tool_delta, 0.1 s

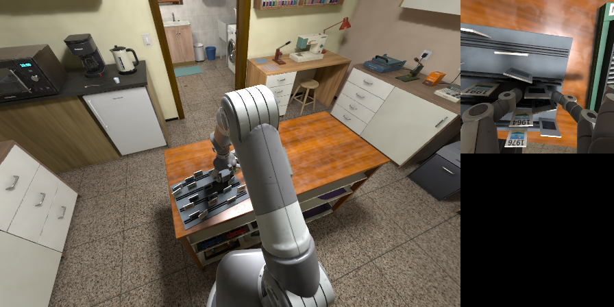R -24 773 557, 5 100 3, 85 -6 52, 57, tips 0 -42 176, 30 125 157, 0 39 178, -30 125 157. Camera 832, 0 73 68, 100 0 0

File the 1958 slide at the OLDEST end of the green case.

R500500500500500500492t500507500i500501498m500494500r500501498
